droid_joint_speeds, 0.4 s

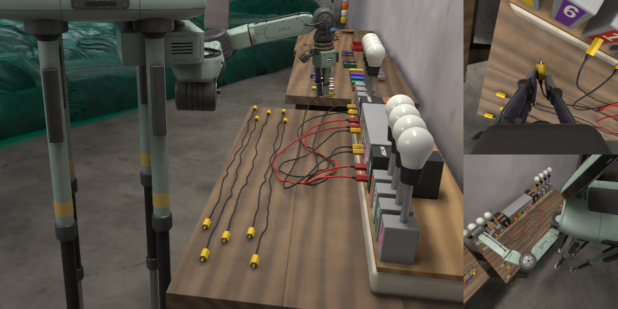R joints -74 98 76 90 -97 -98 -18, 725 256 116, 10 0 -99, -1 -100 0, 14. Torso joints 592. Base. Camera -55 -1389 588, 25 90 -37, 97 -26 2

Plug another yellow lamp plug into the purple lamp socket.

[0.18, -0.04, 0.03, -0.22, 0.02, 0.02, 0.72, 1.00, 0.001, 0.000, 0.000, 0.000]
